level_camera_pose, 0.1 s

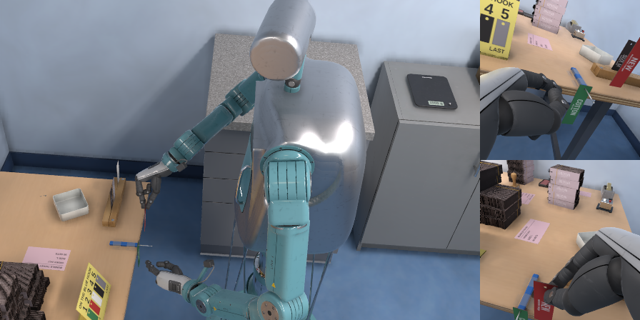R -185 1335 1233, -8 84 -54, -99 0 15, 0, tips 15 40 124, 17 50 125, 6 44 63. L -103 1457 1104, -10 47 88, 99 0 11, 0, tips 33 -78 95, 29 -109 122, 5 -40 64. Base. Camera 2210, 5 68 73, 100 -7 0
R454834558492584446401500515000t500500500i500500500m500500500 L474864526490547588599500511000t500500500i500500500m500500500 B500500500

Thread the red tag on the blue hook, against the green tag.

R461844553492584446401500515000t501510497i502490497 Lm500501501
